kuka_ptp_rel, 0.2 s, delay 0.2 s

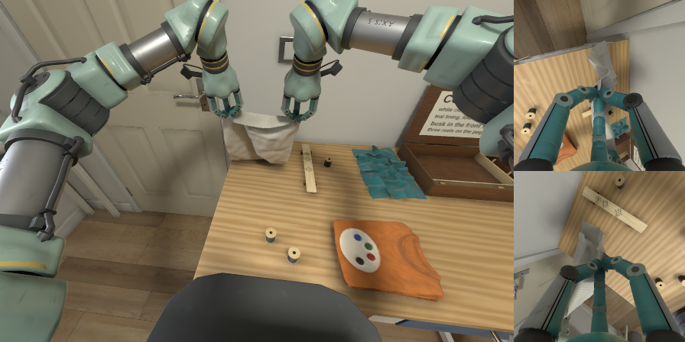R joints 115 13 -99 73 -116 99 30, 636 -45 296, 39 0 -92, -92 0 -39, 0, tips 0 -4 147, 10 7 147, -6 4 147. L joints 102 27 -77 81 -141 119 32, 636 155 295, 39 0 -92, 86 34 37, 2, tips 0 7 147, 8 -7 146, -8 -5 147. Torso joints 312. Base. Camera 110 10 553, 73 8 -68, 11 -99 0

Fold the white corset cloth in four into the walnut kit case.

R: PTP_REL {A1 4.04, A2 0.09, A3 0.49, A4 -0.13, A5 0.06, A6 1.16, A7 -0.87}
R: GRIP(13.6)
L: PTP_REL {A1 4.40, A2 0.11, A3 -0.04, A4 -0.44, A5 0.40, A6 1.06, A7 -0.97}
L: GRIP(9.6)
